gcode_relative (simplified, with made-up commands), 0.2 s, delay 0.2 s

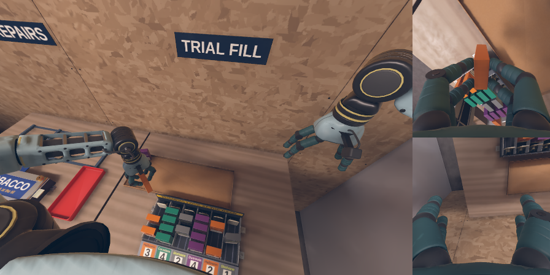R 441 -180 443, 0 0 -100, 0 100 0, 112, tips 19 -66 131, 19 66 131, -19 66 131, -19 -66 131. L 330 355 207, -6 2 -100, 83 -55 -6, 17, tips 19 17 130, 19 -16 130, -19 -17 130, -19 17 130. Base. Head 17 49. Camera 128 24 786, 63 20 -75, 30 -95 0

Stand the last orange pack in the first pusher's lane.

T2 G91 G1 X-11.9 Y-16.5 Z-0.6 A0.4 B0.6 C8.4 S2.3
